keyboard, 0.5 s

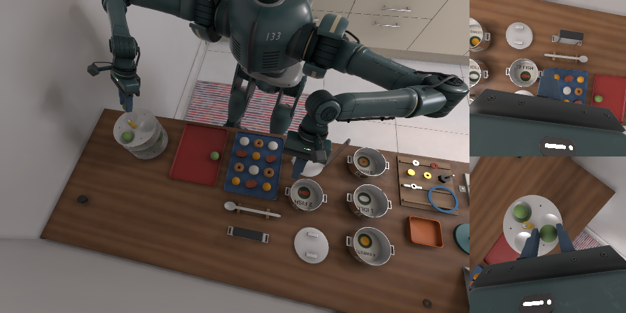R -429 617 459, -38 87 -33, -63 2 77, 34. L 140 591 181, -15 87 -48, -95 0 31, 0. Base. Camera 833, -5 93 37, 100 6 0

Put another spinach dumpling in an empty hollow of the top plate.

R> a7 f13 s6 x4
